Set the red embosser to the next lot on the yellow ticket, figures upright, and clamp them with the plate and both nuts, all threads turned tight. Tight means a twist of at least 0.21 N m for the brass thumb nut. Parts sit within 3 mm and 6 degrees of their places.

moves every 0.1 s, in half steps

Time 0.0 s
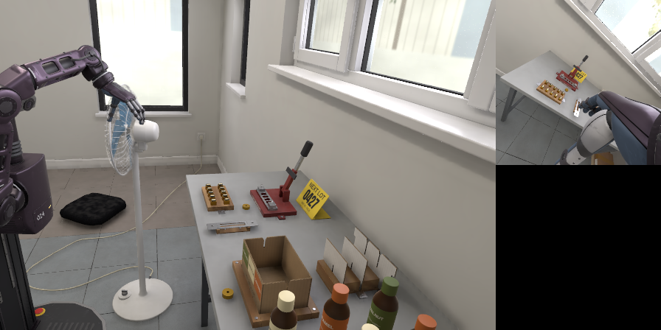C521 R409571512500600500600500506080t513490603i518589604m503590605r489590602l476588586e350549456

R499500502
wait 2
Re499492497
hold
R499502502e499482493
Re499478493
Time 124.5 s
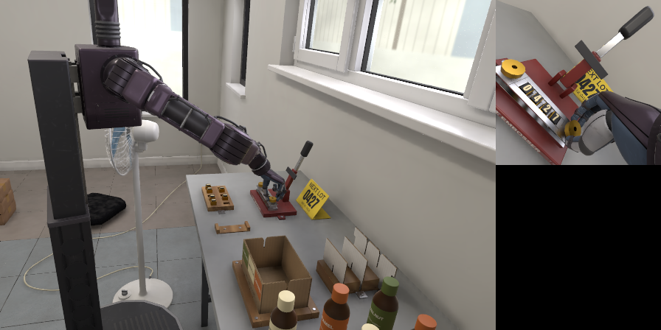C521 R530636521503599489597500526021t512520605i520554605m505554605r492536547l482535543e492568457

hold
hold
Rt502510498i499496499m500494498
R496500500502500501500t500503500i500499500m500498500
R486502496514500504500t500499500i500501500m500501500
R478502491524500506500t500497500i500503500m500503500
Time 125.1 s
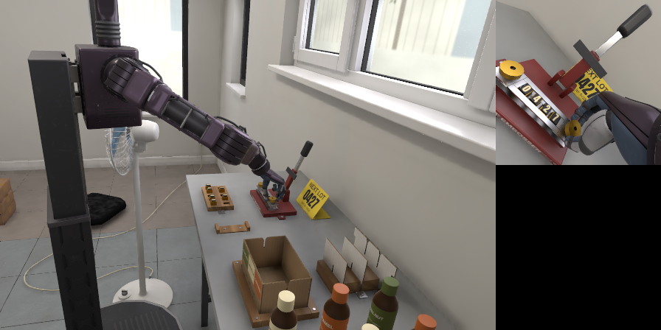C521 R530636521502600491597500524023t512520605i520556606m505556606r492536547l482535543e492568456

R479502478517500505500t500494499i500504499m500504499
R485502468507500503500t500495500i499506499m500506499r500499503l500499501
R487502469i498502499m500504499l500498505
R484500476r500498506
R480500485t501500500i498495499m500501500r500500504l500499502
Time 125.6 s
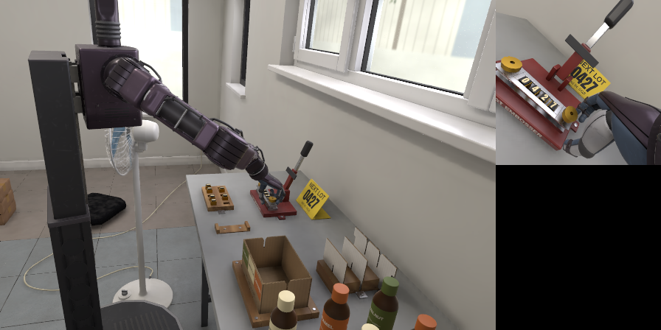C521 R527637515500600500597500524040t512514605i520570605m505564605r492535550l482533547e489567448

R476500494i499493499r500500503l500500501
R474500500t500501500i500492499m500499500r500500502l501500501
R473498508i500492499
R473498523i501493500r500500502l500500501e504502510
R473498539i501495500r500500501l500500502
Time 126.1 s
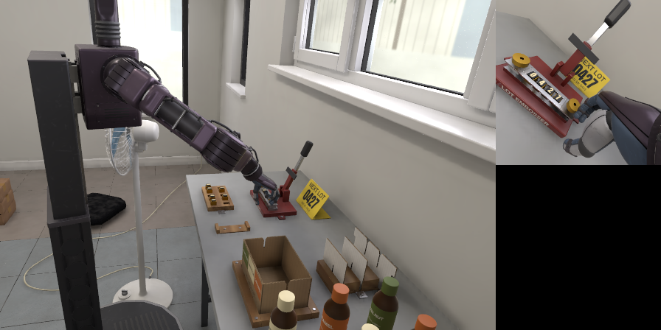C521 R522637514500600499597500524034t512515605i517561604m505564605r492534554l482533548e489568447

R483500547i502499500
R495502548i502502501r500499501
R506504542i501503501m502504501
R517506531i501504501m502509503
R524506516m502511503
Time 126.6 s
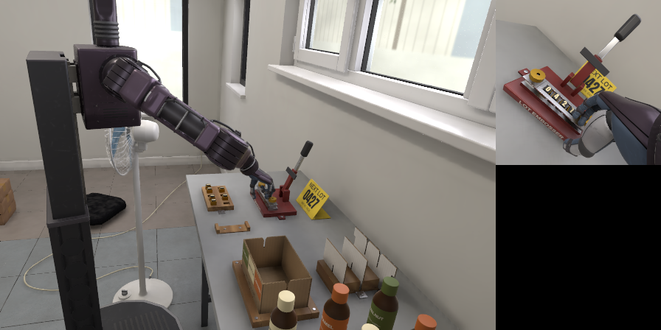C521 R520636524500600500597500524031t512515605i520562605m505556603r492534556l482533550e490570454

R526504504m502512503
R526502496m501512503
R522502490
R517500479
R514498471m499500500
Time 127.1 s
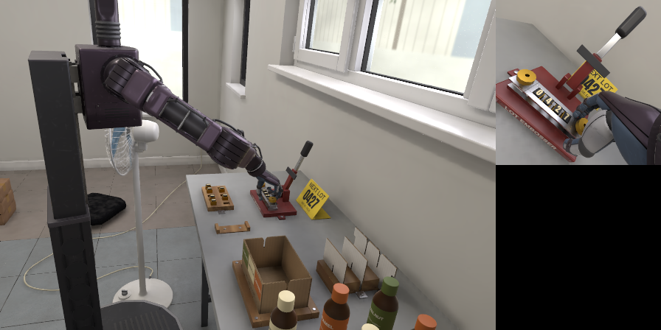C521 R526637523500600500597500525039t512515605i520563605m507570607r492534556l482533550e491570454

R508498464m499498499
R501500466m499495499
R493500469m499495499
R486500477i498494499m499496499
R480500485i498492499e497492486
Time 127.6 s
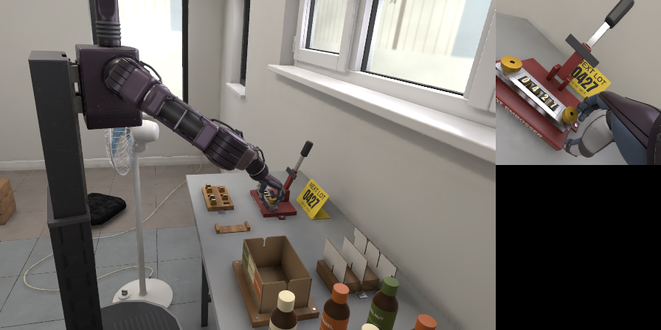C521 R527637515500600500597500524039t512515605i521569606m505565606r492534556l482533550e489568448

R474500494i498491499
R471498501i499491499m500499500
R471498507i500491499
R473498523
R476500538
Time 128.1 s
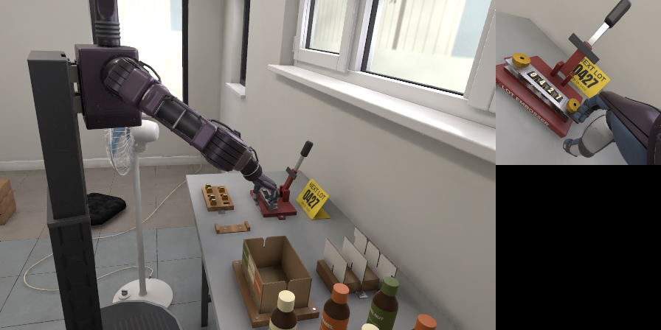C521 R522637514500600499597500524033t512515605i518559604m505564605r492534556l482533550e489568447

R483500547
R494502550i502503501
R505502545i501504501m502505501
R517504533i501505501m502510503
R524506516m502512503
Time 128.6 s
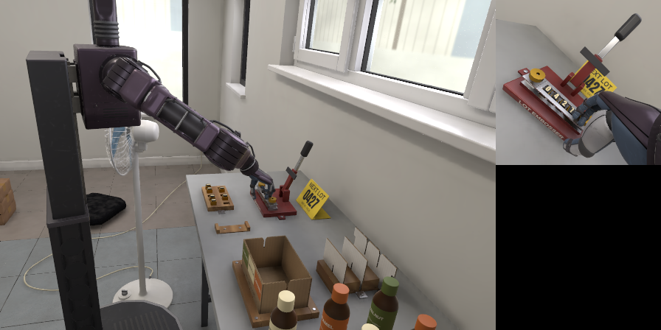C521 R520637524500600500597500524031t512515605i520561605m505556603r492534556l482533550e490571454

R526506506m502513503
R525504497m501513503
R522502490
R515500480
R510498476m499500500
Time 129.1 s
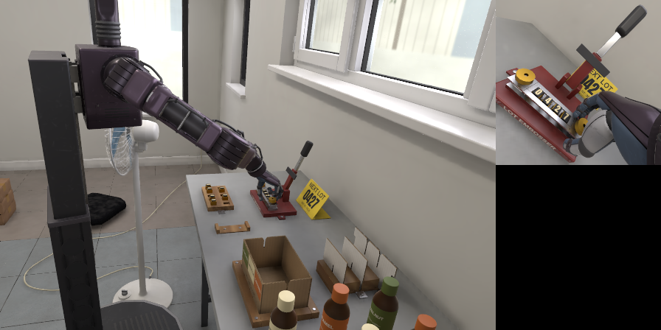C521 R526638523500600500597500524039t512515605i520563605m507570607r492534556l482533550e491570454

R505498483m499495499
R501498492m499493499
hold
Ri499498500m499495499
Rm499495499
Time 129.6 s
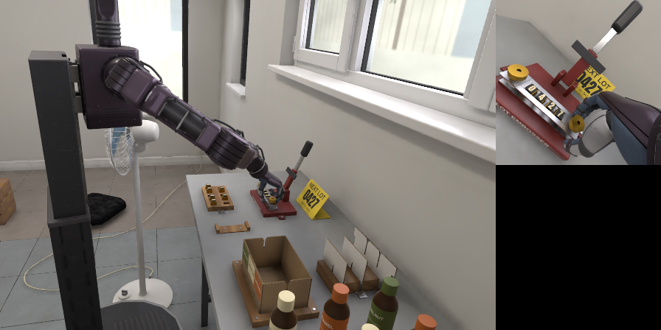C521 R528637520500600500597500525038t512515605i521565606m506567606r492534556l482533550e490569452

Ri498498500
Ri498497499m500495498
Rm500494498
hold
hold
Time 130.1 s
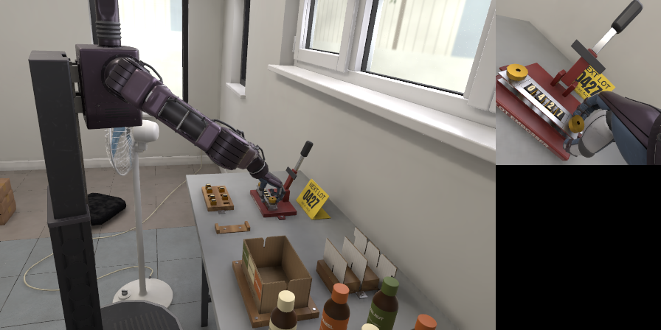C521 R528637520500600500597500525037t512515605i520565605m505565605r492534556l482533550e490569452

Ri499496500m500494499
R495498491e502492494
R497498477
R493500469
R487500473i499493499
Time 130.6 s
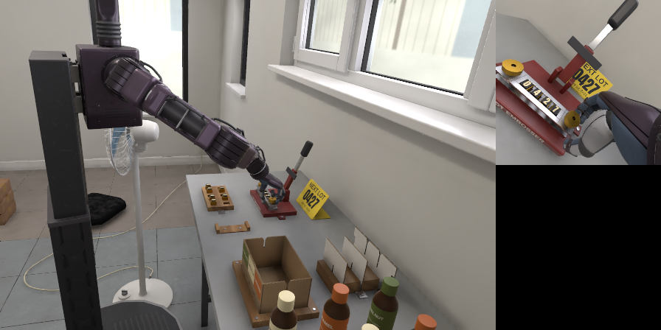C521 R528637517500600500597500524036t512515605i520568606m505560604r492534556l482533550e490568449

R482500482m500502501
R478500491i500491499m500504501
R475498498i500491499
R472498506
R472498516i501494499
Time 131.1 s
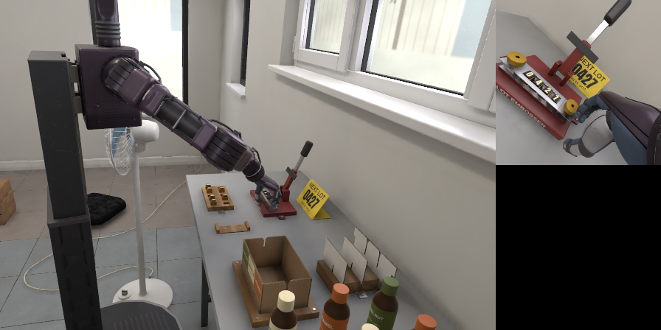C521 R524638513500600499597500524034t512515605i518561605m505563605r492534556l482533550e488568446

R472498532
R478500543i502500500
R489500547i502504501
R498502547i501506501
R511504541i500505501m502506502
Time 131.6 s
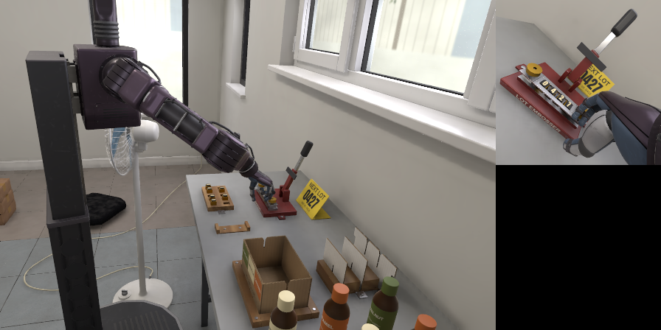C521 R519637521501600500597499524030t512515605i521560605m504556603r492534556l482533550e489571452

R520506526m502510503
R523506512m503512503e508494512
R526504500i500501500m502513503
R525502493m501511502
R519500486m500507501
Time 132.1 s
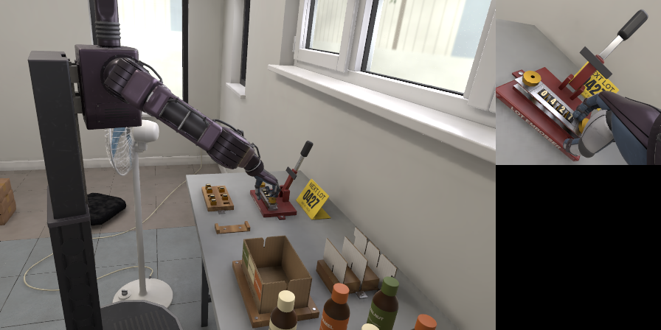C521 R525638524500600500597500525038t512515605i520563605m507568606r492534556l482533550e491570455

R514498476m500503500
R509498469m499499500
R504498465m498495499
R499500465i499498500m498494499
R493500471i498495500m499495499
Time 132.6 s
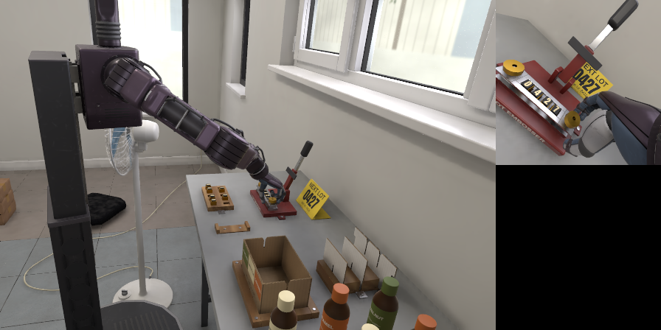C521 R528637517500600500597500525040t512515605i521569606m506566606r492534556l482533550e490568449

R482500482i498493500
R476500490i498492499
R473500497i499491499
R472498504
R472498516i501493499
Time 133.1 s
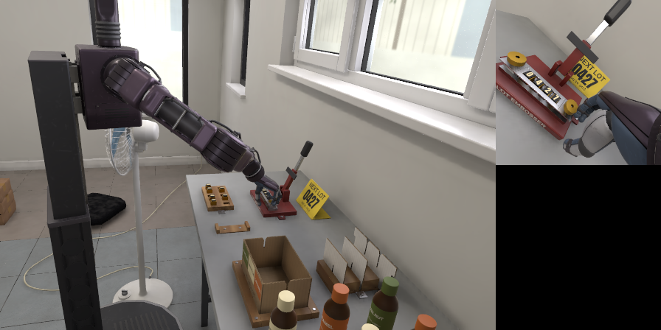C521 R524637513500600499597500524036t512515605i518563605m505564605r492534556l482533550e488568446

R472500532i501495499
R478500543i501498500e509508530
R489500547i502502500
R500502548i501505501
R510504539
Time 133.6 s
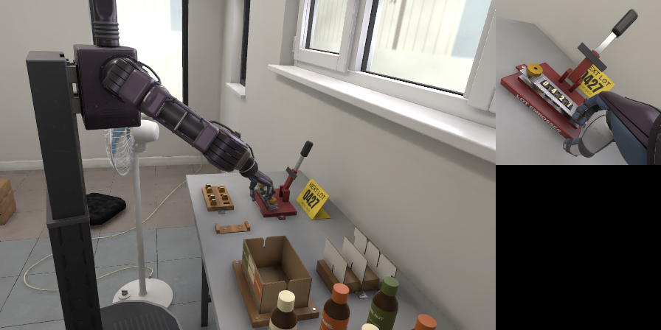C521 R519637521501600500597500524030t512515605i520560605m504556603r492534556l482533550e490570452

R520504524i500504501m502509503
R524504510m502511503
R523504501m501512503
R522502494m500511503
R521500485m500508501
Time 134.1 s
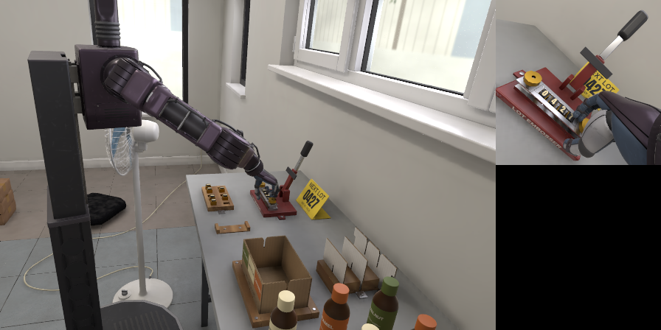C521 R524637525500600500597500525037t512515605i520563606m507566606r492534556l482533550e491570455

R518500473m499505501
R509500467m499500500
R504498465m499495499
R499500467m499494499
R491500470i498495499m499495499
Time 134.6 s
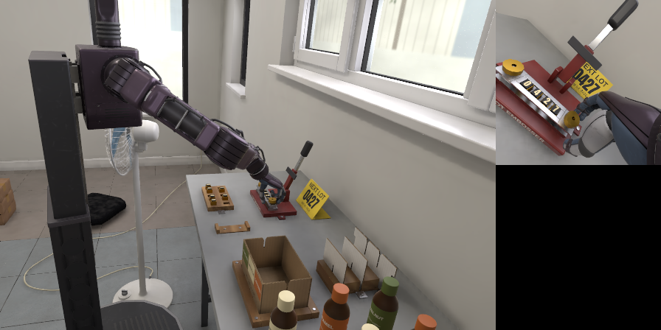C521 R528637517500600500597500525040t512515605i521569606m506567606r492534556l482533550e490568449

R490500478i499493499
R496498483i499492499
R507498494
R517498511i500498500
R516498530i500502501e512498529
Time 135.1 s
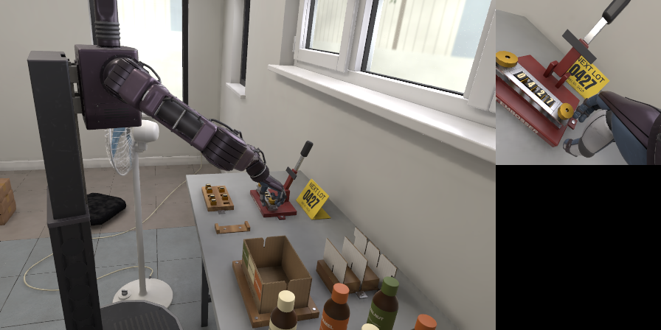C521 R528637513500600500597500524035t512515605i519561605m505564606r492534556l482533550e489568447

R507496544
R498496540500490500500
R497496523500474500500
R498498506500454500500
R498500499500438500500
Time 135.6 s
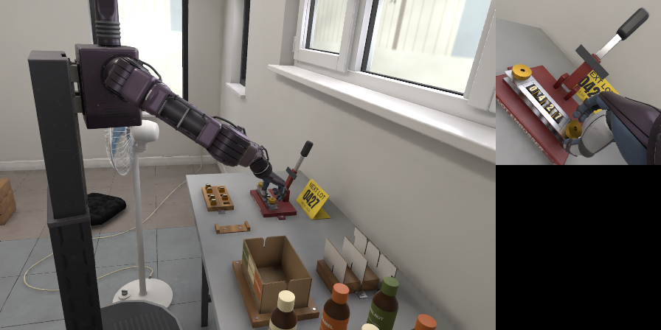C521 R530637521500600499591501541036t512515605i519563606m505564606r492534556l482533550e491566451

R498500499500428500500
R497498501500424500500e515454491
R497498501500432500500
R499498502502444501500
R497498501502454501500
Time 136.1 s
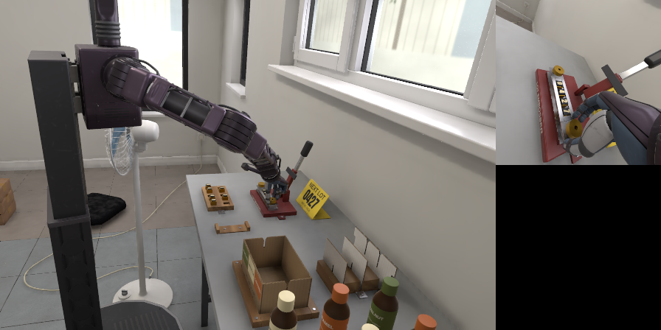C521 R530637521500600499552501585036t512515605i519563606m505564606r492534556l482533550e495556451

R500498500501458498500e514474519
R500498500499458497500
R497498501500454500500
R495498502499452502500
R495498502502452501500
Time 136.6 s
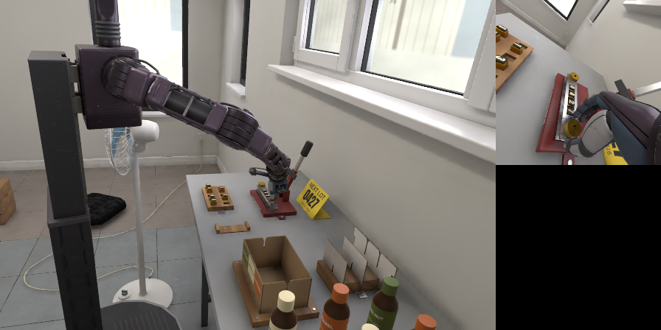C521 R530637520500600499516501599036t512515605i519563606m505564606r492534556l482533550e495558453

R495498502503456499500
R496498500500468500500
R497498501498484499500
R497498501498494499500
R497500501
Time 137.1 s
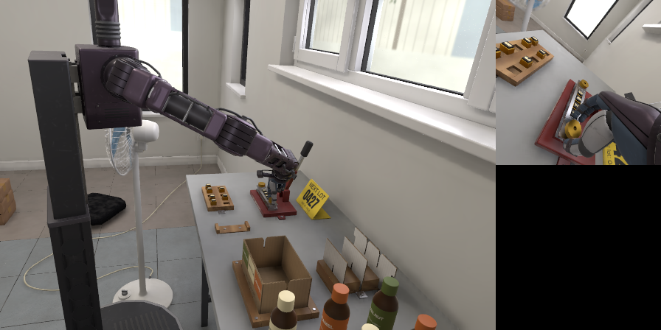C521 R530637521500600500493500600036t512515605i519563606m505564606r492534556l482533550e495561455

hold
hold
R499500502t500503500i500496500m500497500
R499502502t500505500i500494500m500495500
R497504501t500505500i500493500m500494500
R497502501503502499500t500505500i500493500m500494500
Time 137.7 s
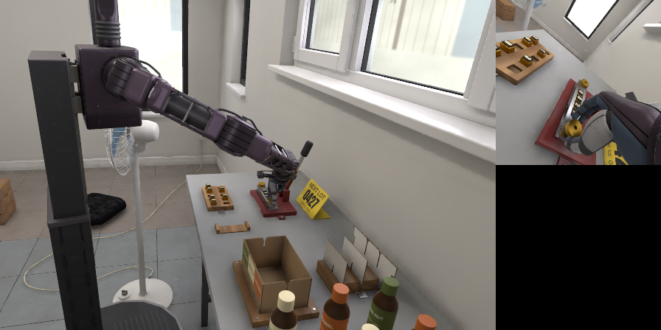C521 R530638521500600499493501600027t512519605i519558606m505560606r492534556l482533550e495562456

Rt500504500i500493500m500494500
R498500499500504500500t500499500i500498500m500494500
R498500499498520499500t500499500i500499499m500494500
R498500499498538499500t501509498i499492498m500497498
R498500499500548500500t502523494i498486496m500492496r500500498l500500498
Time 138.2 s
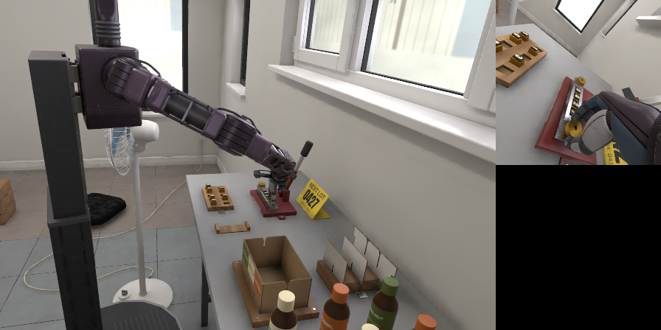C521 R530638521501600500507500600023t512519605i520555606m505554606r492534556l482533550e494560454

R499500497500550500500t504534486i498481493m499486492
R498500499500548500500t506535485i497481492m499484492r500500497l501500498
R496500500500542500500t508533485i496479492m499483492l501501498
R495500502500540500500t510528489i495482493m500486494r500500498
R496500500500544500500t512528489r500500498l500500498
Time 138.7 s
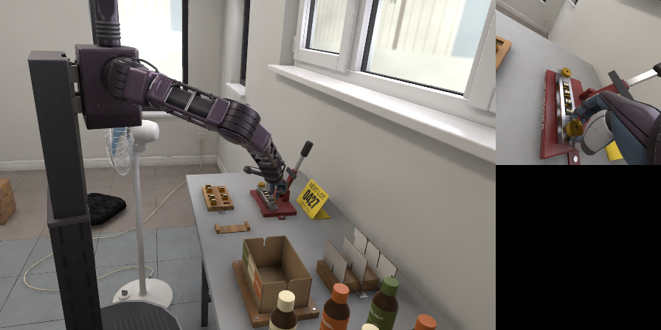C521 R530638521500600500544500590017t505523604i521552606m504554605r492534552l483534547e496554453

R498498499500550500500t515531487i496482493m500484493r500500498l500500498
R501498498500554500500t514533485i496481493m500482492r500500498
R500498500500556500500i496481492r499500498l500500498
R498498499498554499500r499500498
R498498499498554499500
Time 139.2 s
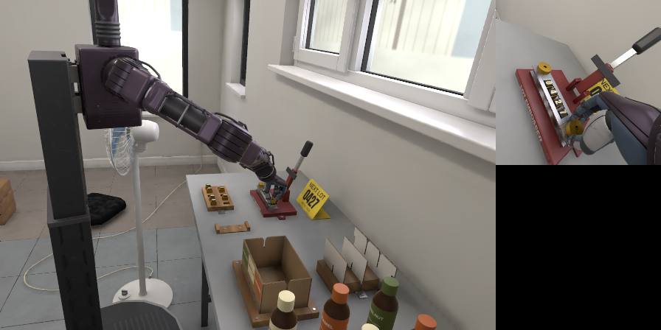C521 R530638521500600500579500561018t508523604i523552606m506555606r492533549l482533544e492564449

R498498499500554500500t513533485i494481492m498482491r500501499l500501499
R498498499500552500500
R498498499500552500500t515533484i494481492r500501499l500501499
R499498497498554499500e503514529
R500498496498554499500e508508534
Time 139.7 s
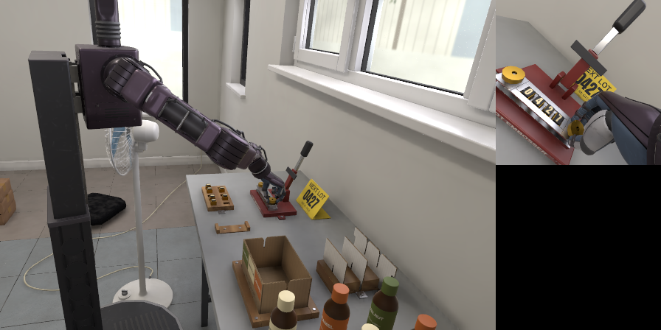C521 R530638522500600500598500520019t508523604i518553606m502555605r492534548l482535543e491570454

R498498495498546499500
R498498495498528499500t516535484i500480492r500501499
R498500490t508532485i500482492
Rt493512494m503485493
Rt492511495i496484493m502485493r500501500
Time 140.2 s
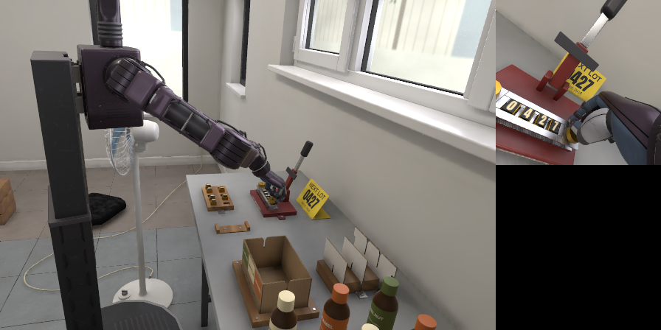C521 R531638522501600500600499500000t525545596i519548604m503551604r492535547l482535543e491571459

Rt494509496
Rt494503499i500487495m500489495r500500501l500500501
Rt492485506i503499499m501502499l500500502
R485496494t490471508i504512500m501512501r500499504l501499506
R486494496499498502500t490466509i502514500m500514501r500498507l500499503
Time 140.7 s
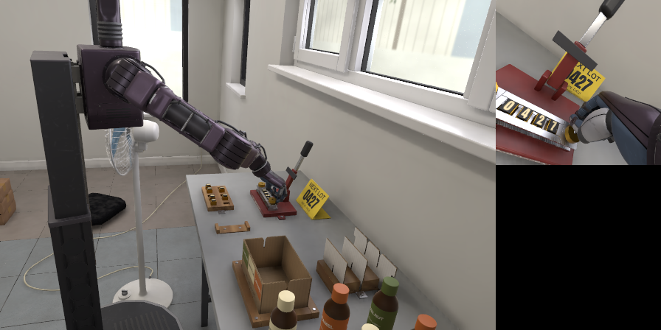C521 R532638521501600500600499499000t525547595i518551605m505553604r492535549l482534545e491571458

R486494498499482502500t488460509i502512500m500512501l500499502
R483496495499460502500t486456507m500505500l500500501
R484506491499438502500t484456504i500502500r500500502l501499503
R493512495498422504500t485462500l501499502e501470461
R502506501499412502500t496492500l500500501e507460468
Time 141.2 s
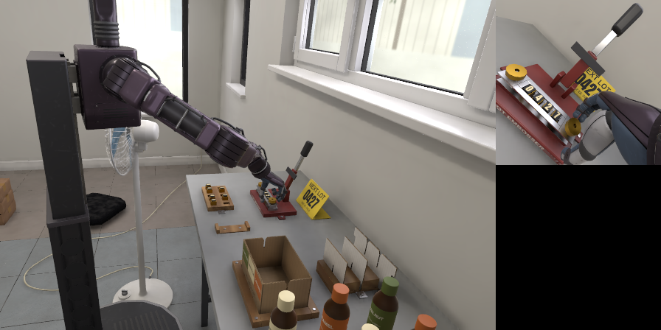C521 R529637520501600500596500529046t510504604i520563605m505564605r492533555l482533549e491567452

R500500504500412500500t503512501
R497498503500422500500t506518502
R497496503502440501500l500500501
R500496500503464499500t502506500
R500498500501482498500
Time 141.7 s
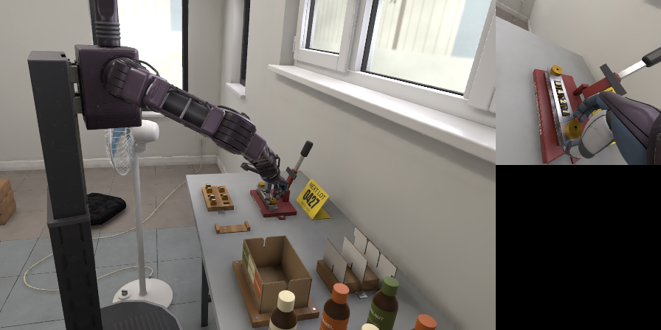C521 R530637521501600500557500582037t512513604i520563605m505564605r492533556l482533550e494558450

R497498501500494500500
Rt501501500
R497498501
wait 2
R497502501t500505500i500496500m500496500
hold
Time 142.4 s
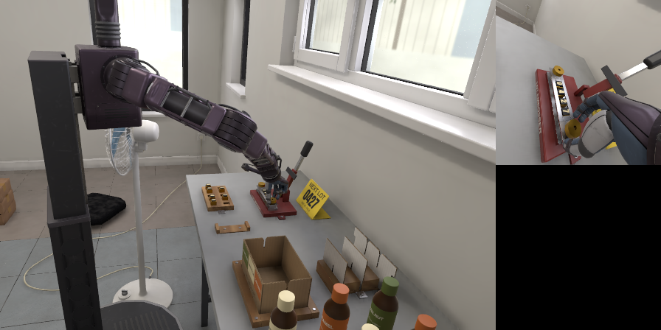C521 R530637521500600500555500584034t513516604i520563605m505563605r492533556l482533550e494557450

R497502501i500496500m500496500
R497502501t500504500i500496500m500496500
Rt500504500m500496500
R497500501500504500500i500496500m500496500
R497498501500514500500t500499500i500496500m500495500
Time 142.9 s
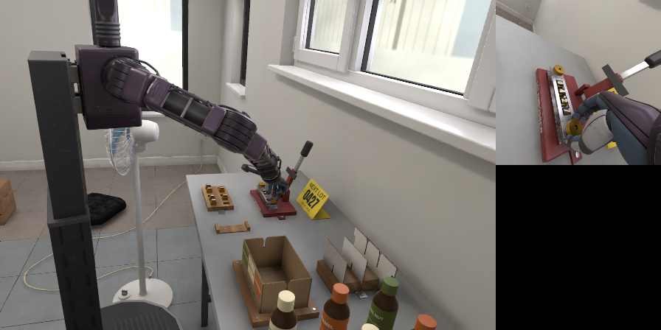C521 R530638521500600500556500583024t513521605i520557605m505557605r492533556l482533550e494558450

R497500501500526500500t500501500i500501500m500499500
R497500501500534500500t501514497i499496499m500495498r500500499l500500499e493516497
R498500499500536500500t503527491i498490497m500490495r500500497l501500498
R497498501500534500500t504533485i498484495m499485493
R499498502500536500500l501500498
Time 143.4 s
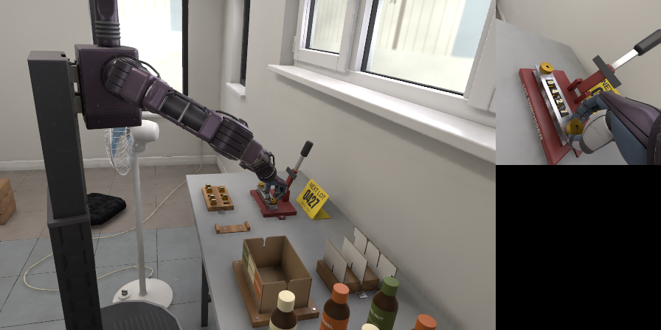C521 R530638521500600500576500565020t510524604i520556605m505557605r492533553l482533549e492562449

R501498503500536500500t507532486i498484495m499483493r500500498l500500498
R502496501498536499500t509531486r500500498
R500496500498534499500r500500498l500500498
R500498500498536499500t512532485m500483492r500500498
R501498498501536498500
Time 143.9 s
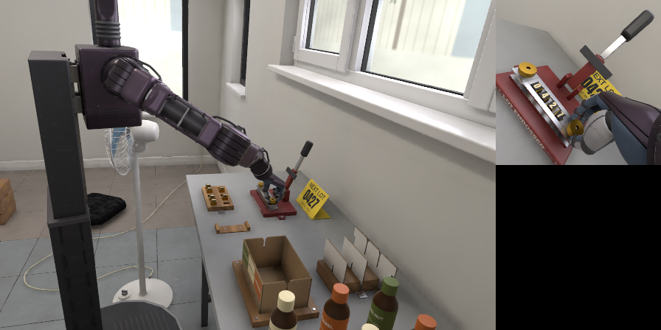C521 R530638521500600500592500539018t507524604i522554605m505556605r492533551l482533546e491567452

R500498500501536498500t514532485i496485494r500500498l500501498
R497498503500536500500
R498498504499536502500
R498498504500534500500t515532485m499485494r500501499l500501499
R497498503498532499500t517532485i496484494l500501499
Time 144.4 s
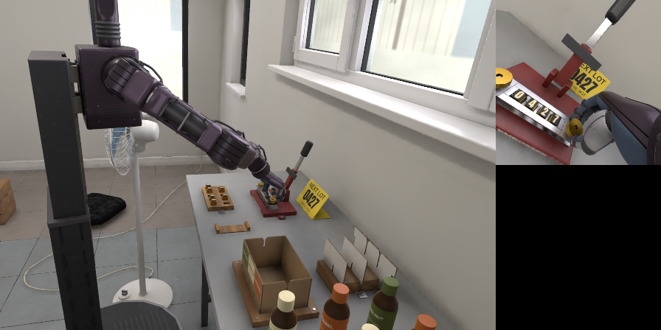C521 R530638521500600500600500509017t504525603i522554605m505555604r492533549l482534544e491571456

R497498503498522499500t519532484
hold
Rt519532484i496482492m500490495r499501499l500500499
R496496509
hold
Rt510517495i498490497m500495498
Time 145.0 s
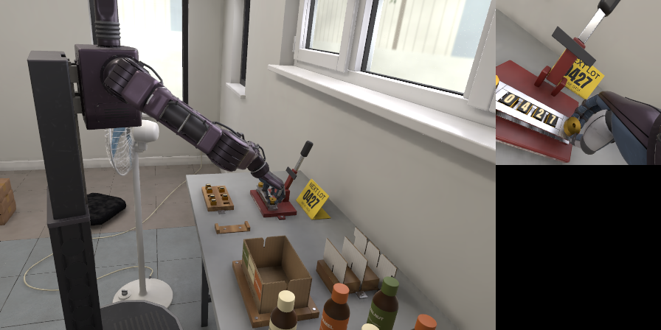C521 R530638519500600499600500499015t507526603i520556605m505551604r491535547l482535543e490572458

Rt499500500i501500500m499500500r501499501l500500501
Rt500498500i501502500m500502500
R496494509t501497500i500504500m500503500
R497492507502490501500t504490500i500509500m500509500r500500501l500500501
R498494506502472501500t506490500i499507500m501511500r500500502l501499503
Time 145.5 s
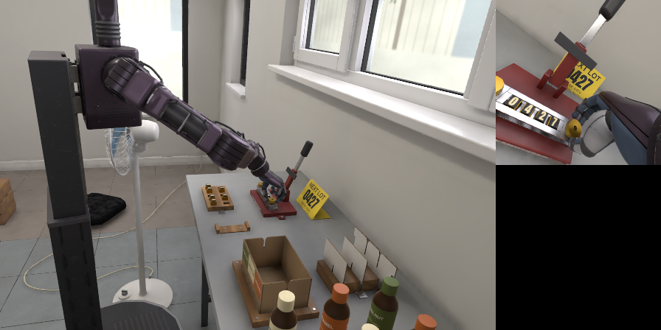C521 R530637521500600500600500503030t508518604i521563605m505559605r492534549l481535544e491572458

R497498501500454500500t506493500i499503500m501510500r499500504l500499503e503476471
R498500499500438500500t503498501m501504501l501498504
R498500499500430500500t501501501m500499501l500499503
R497498501500426500500r500500502
R497498501500432500500l500500502
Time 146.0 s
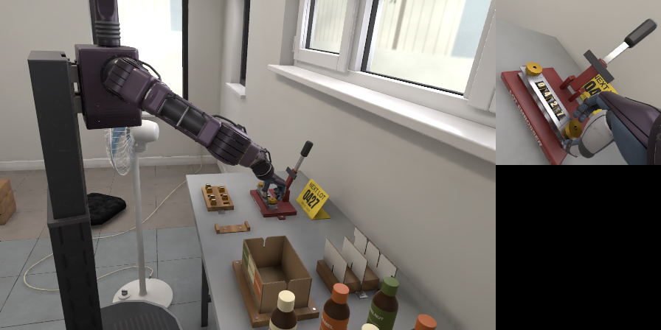C521 R530637521500600500582500557036t512514605i520564605m505564606r492534553l482533549e491565450

R497498501500446500500r500500502
R497498501500464500500t501500500r500500502
R498498499500480500500
hold
hold
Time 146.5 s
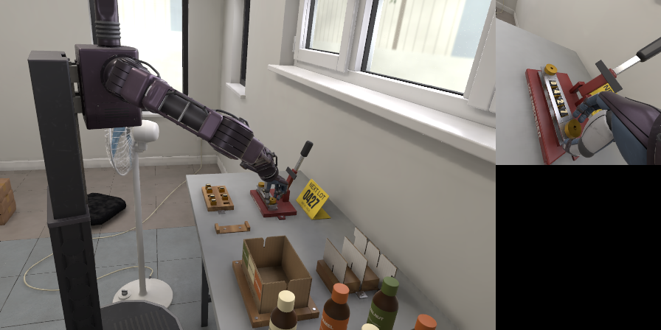C521 R530637521500600500567500574036t513515605i520564605m505563606r492534555l482533550e492561448

hold
R497502501t500505500i500495500m500494500
R497504501
Rt500505500i500495500m500494500
Rt500505500i500495500m500494500
R497500501t500505500i500495500m500494500
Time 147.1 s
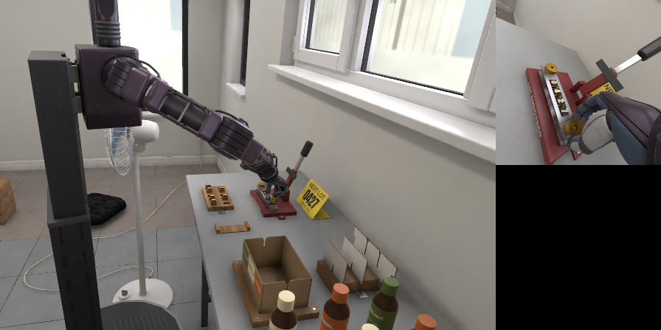C521 R530638521500600500567500574024t513521605i520557605m505556606r492534555l482533550e492561449

R497500501500502500500t500505500i500495500m500499499
R497500501499514502500t500507498i499497499m500495498
R496500500499526502500t501520493i498492497m499490495r500500498l501500498
R497500501500532500500t503529488i498487495m499484493e495514502
R498500499501534498500t504523492i498489497m499487495r500500497
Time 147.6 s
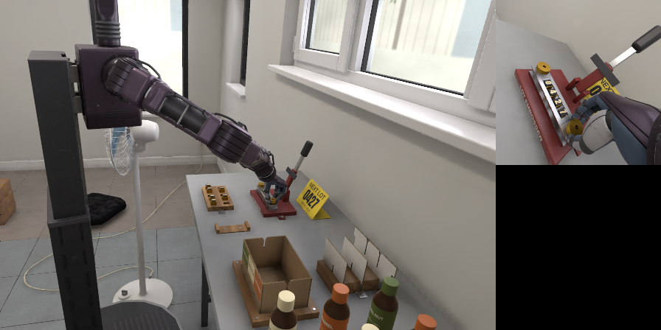C521 R530638521499600500579500561019t510523604i520555605m505556605r492534553l482533548e492564449

R500498500501534498500t505523491m500486494l501500498
R500498500498534499500t507526489i498488496m500484493r500500498
R500498500498534499500t509530487i498486495m500483492r500500498l500500498
R498498499500534500500t510531486i497485494m499482491r500500498l500500498
R498498499500536500500t511531486i497486495r500500498
